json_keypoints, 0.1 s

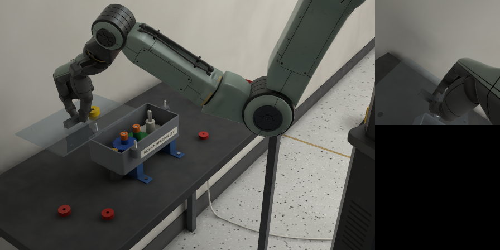R 466 401 979, 0 1 -100, 92 38 1, 1, tips 19 41 148, 22 68 150, 8 54 76, -14 52 68. Camera -471 643 1528, 74 -42 -53, -50 -87 0
{"arm": {"points": [466.0, 399.8, 1099.0, 456.6, 396.7, 978.9, 476.3, 404.8, 979.1], "thumb": [19.2, 40.6, 147.9], "index": [21.7, 67.6, 150.0], "middle": [7.9, 54.5, 76.2], "ring": [-14.2, 51.7, 67.8]}}

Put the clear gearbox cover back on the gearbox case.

{"arm": {"points": [464.1, 346.7, 1097.8, 454.6, 343.0, 977.8, 473.3, 350.5, 977.8], "thumb": [21.7, 58.1, 142.1], "index": [24.6, 50.7, 143.6], "middle": [7.9, 54.0, 76.3], "ring": [-14.2, 51.8, 67.8]}}
